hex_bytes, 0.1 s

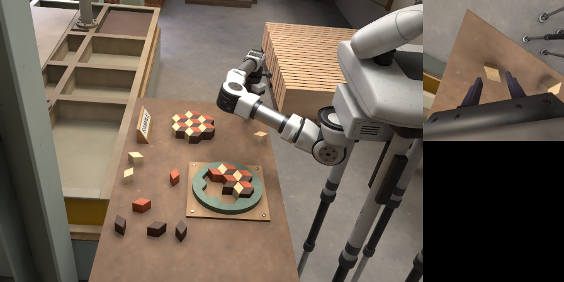R 249 948 1564, 0 100 -1, 70 -1 -71, 50. Base. Camera 1020, 5 59 80, 100 -9 0

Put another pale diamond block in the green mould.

7FA7FF8438008008008C9800800800
